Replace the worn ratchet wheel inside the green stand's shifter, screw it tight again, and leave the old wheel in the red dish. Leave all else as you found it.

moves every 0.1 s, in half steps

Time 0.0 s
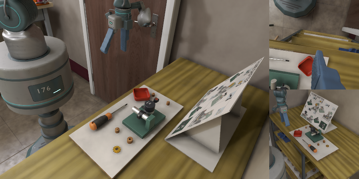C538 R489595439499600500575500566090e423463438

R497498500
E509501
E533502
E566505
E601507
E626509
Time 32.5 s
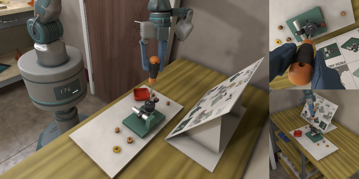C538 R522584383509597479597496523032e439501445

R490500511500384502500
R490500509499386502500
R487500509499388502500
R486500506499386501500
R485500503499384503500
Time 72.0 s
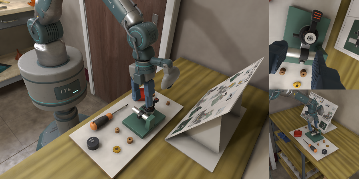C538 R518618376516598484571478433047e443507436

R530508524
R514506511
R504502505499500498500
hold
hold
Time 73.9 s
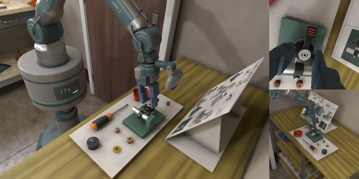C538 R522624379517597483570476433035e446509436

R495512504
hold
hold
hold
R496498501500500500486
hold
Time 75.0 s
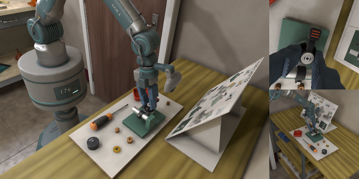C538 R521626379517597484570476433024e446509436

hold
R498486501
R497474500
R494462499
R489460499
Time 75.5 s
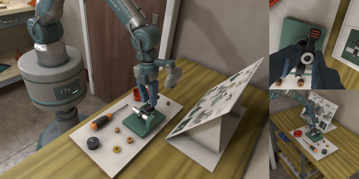C538 R521621379518597484570476433024e445507437

R467466491
R442478483
R424490480
R419494481498498501500
R419498481
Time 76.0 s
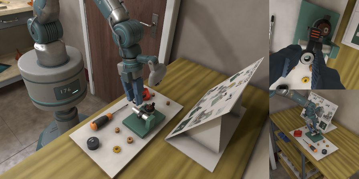C538 R505617375518597483570475433024e435502438

R418500479
R420506477
R421512479501498502500
R422518481
R424522482
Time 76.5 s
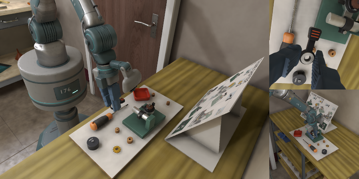C538 R485621369518597484571476434024e426498436

R424524481
R424526481500500500500
R424526481500498500500
R424526481
R425526482
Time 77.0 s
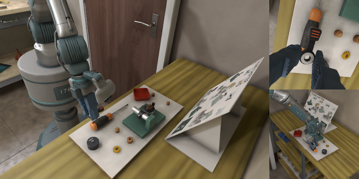C538 R465628364518597485572476435024e419497432

R429528484498500501500
R446536486
R465544491
R486540498
R494528502
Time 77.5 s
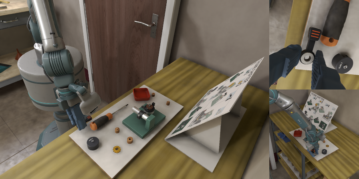C538 R455638362518597484572476435024e417500426

R498514504
hold
hold
R501496502
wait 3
R502496503
hold
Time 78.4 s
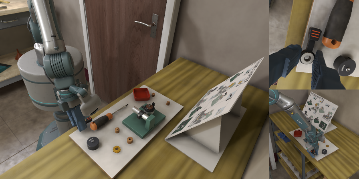C538 R455639362518597484572476435024e418501425

hold
hold
hold
R498502501500498500500
R498504501
R498506501
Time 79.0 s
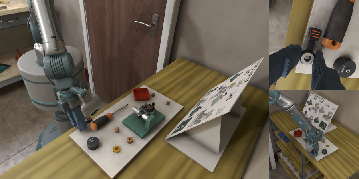C538 R455640362518597484573476436024e418501424

R497504502
R497506502
R500506503
R501508502
R500506503
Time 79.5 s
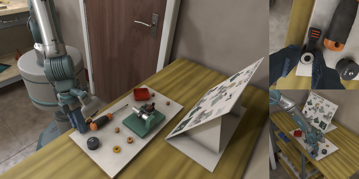C538 R455642362518597484573476435024e418502423

R500506503
R500504503
R500504503
R500498503
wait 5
R500498500500500500510
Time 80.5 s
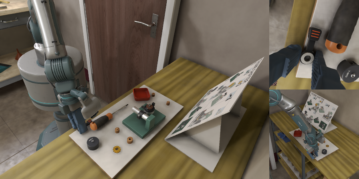C538 R455643362518597484573476436024e419503422

R500498500500500500509
hold
hold
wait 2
R501496502
R501490502
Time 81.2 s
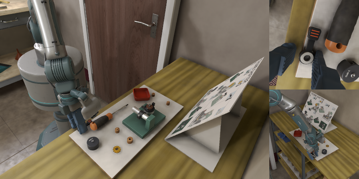C538 R455643362518597484573476436033e419503422

R500480500
R501464502
R502452503
R523446510
R548448516
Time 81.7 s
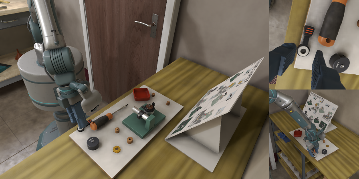C538 R457634362518597484573476436033e417499428

R574454521501502502500
R587462524
R594466526
R595466527503502500500
R595464527
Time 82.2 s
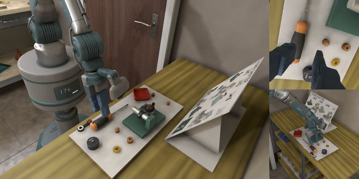C538 R479624368516597485572478434033e424499434

R594466528
R594472530500500500500
R595478529500502500500
R597486527502502499500
R597492526503502500500
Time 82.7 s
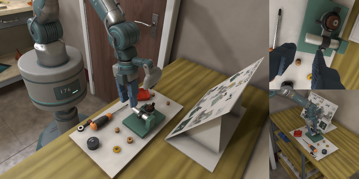C538 R505618374515598485571479433033e435502436

R587500524
R573504522
R548506517
R528508511
R511506504
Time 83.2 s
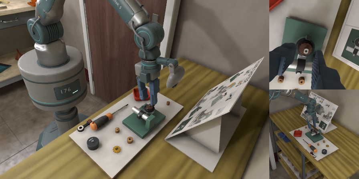C538 R522620379514598486571480432033e445508436

hold
hold
hold
hold
hold
R496498498
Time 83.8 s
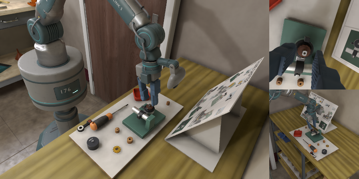C538 R522620379515598486571480432033e446509436

hold
R494496500
R496496501
hold
hold
R498500501
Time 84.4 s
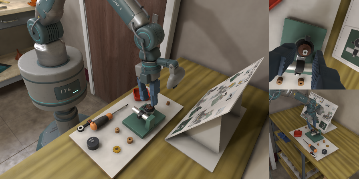C538 R522620379515598486571480432033e446508436

R498504501500498500500
R498506501500496500500
R499506498
R499504498500498500500
R498506501
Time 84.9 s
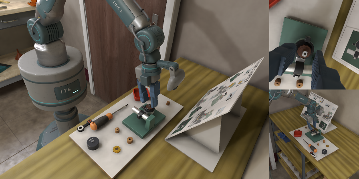C538 R522622379515598487572480434033e446509435

R498506501
R498506501
R498504501
R497504503
R497504500
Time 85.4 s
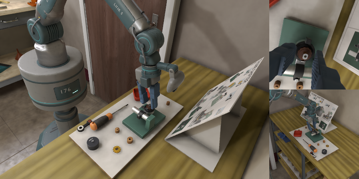C538 R522624379515598487572480434033e447510435

R497504500
R497504500
R498504501
R498504501
R497504503
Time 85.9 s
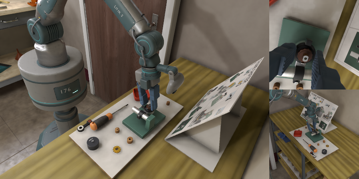C538 R522626379515598487572480434033e448511435

R494502502
R496502501
R497502503
R497502503
R498500501
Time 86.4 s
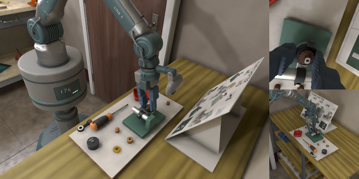C538 R522628379515598487572480434033e448511434

R497502500
R497502500
R497502500
R497504500
R497498500
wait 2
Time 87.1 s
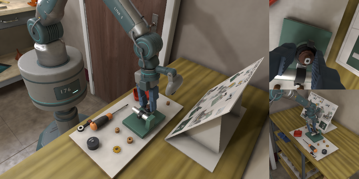C538 R522628379515598487572480434033e448511434

hold
hold
hold
R498498501500500500488
hold
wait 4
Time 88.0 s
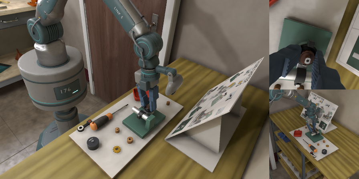C538 R522628379514598487572480434024e448511434

R497492500500500500495
R497482500
R498466501
R498458504499502498500
R494460518500510500500
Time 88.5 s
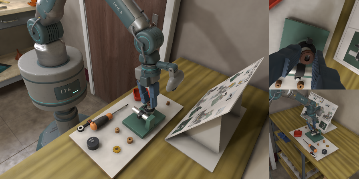C538 R522622379515598487572480433024e446509436

R488466533501518502500
R487476546504526502500
R485490555506532503500
R484504560504534504500
R484510560505534504500
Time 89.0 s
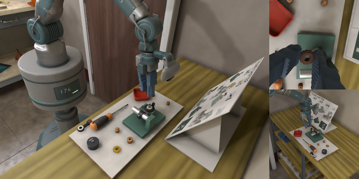C538 R519618390510599486557483420024e444505443

R484520558506534502500
R484530559506534502500
R483540559505534503500
R483542559504534502500
R486540552504532501500
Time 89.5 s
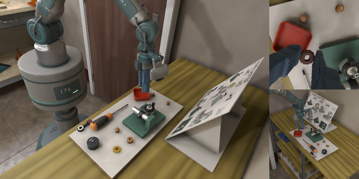C538 R515627406503599488526488404024e446504448

R486536544504526501500
R491528527504516501500
R496520511
R498510502
hold
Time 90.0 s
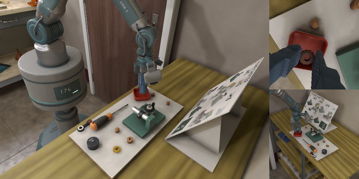C538 R514635413501599490514490402024e449506449

hold
hold
R498504502500500498500
R498514502
R496522499
R498526500
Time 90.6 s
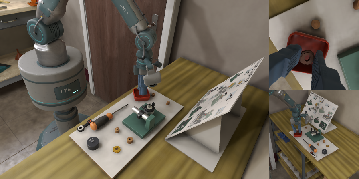C538 R514638413502599490514490401024e450507448

R498522500
R498518502
hold
hold
R498496500
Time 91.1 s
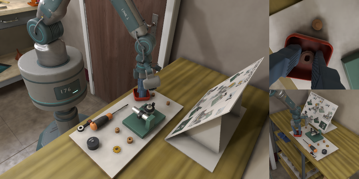C538 R514642413502599490514490402024e452509447

hold
R498498500498500500510
R498498500498500500504
hold
R498496500500500500493
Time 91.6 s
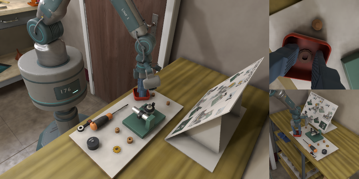C538 R514642413502599489514489402026e452509447

R498494500
R498486502
R496472499
R495454495500496498500
R492442488500488500500
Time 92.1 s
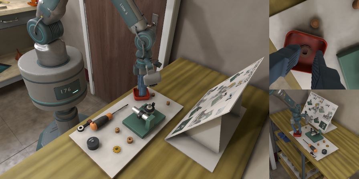C538 R514637412502599489515489402026e450507448

R487442471500472500503
R484448453500456500500
R479452442502446501500
R478454442499444502500
R478456442499442502500
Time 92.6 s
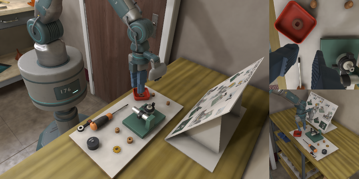C538 R509623399506599491555490417029e441502445

R478460443500442500500
R478472441500442500500
R479486439499444501500
R478496441498444501500
R479498442500442500500
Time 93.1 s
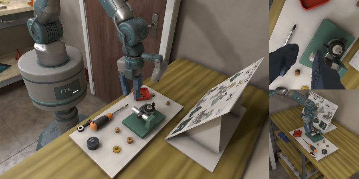C538 R504618384509600496589490456029e437502439

R479498441500442500500
R480498441498442501500
R478502442498442501500
R479508443498442500500
R479516441498444500500
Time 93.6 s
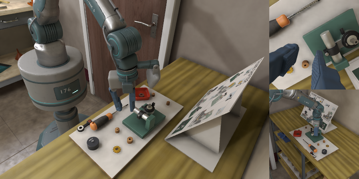C538 R499619368510600500599490507029e436506429

R479524443500444502500
R479528442500444502500
R480532443498442501500
R479532443498442499500
R480532443498444499500
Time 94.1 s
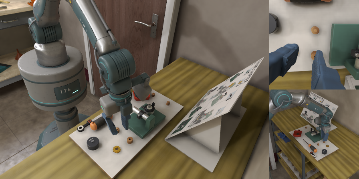C538 R494628353508600505583490555029e438515417

R482534450499450502500
R486534460499460502500
R491530478499476501500
R495524491499490499500
R498514501
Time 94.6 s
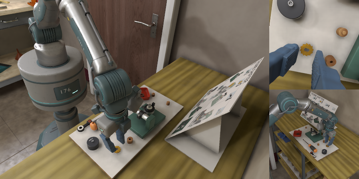C538 R491636345506600507566491574029e439524409

hold
hold
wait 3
R503496503
hold
hold
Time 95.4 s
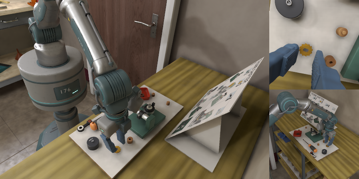C538 R492636345507600506566491574029e440524409

hold
R498498501500500500505
R498502501
R498504501
R498504504498500501500
R498504504
